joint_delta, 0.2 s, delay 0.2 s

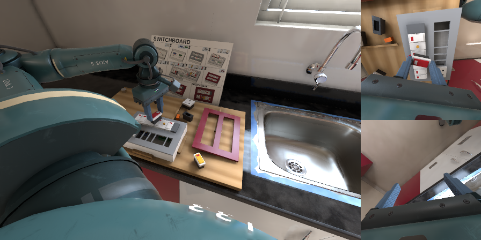R joints 116 2 84 76 66 100 99, 390 -546 301, 0 0 -100, 0 100 0, 110. L joints 80 101 -77 128 -87 91 -53, 288 417 124, 1 0 -100, -99 -17 -1, 44. Torso joints 386. Base. Head 47 43. Camera 85 61 469, 49 54 -69, 74 -68 0

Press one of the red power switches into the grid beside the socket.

R500500500499500500501500 L529652444595499475619489 B500500500 E499500
